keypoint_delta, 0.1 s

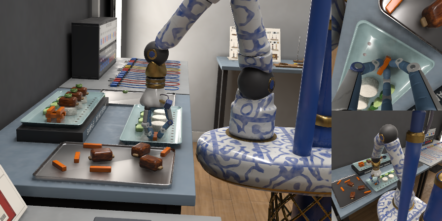R -18 425 1319, 1 100 -1, -100 1 6, 15, tips 0 -17 146, 12 7 145, -13 8 145. Base. Camera 450, 1 26 97, 100 -5 0

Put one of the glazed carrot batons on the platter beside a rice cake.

R500500500496501500505501500t500500500i501500500m499500500 B500500500
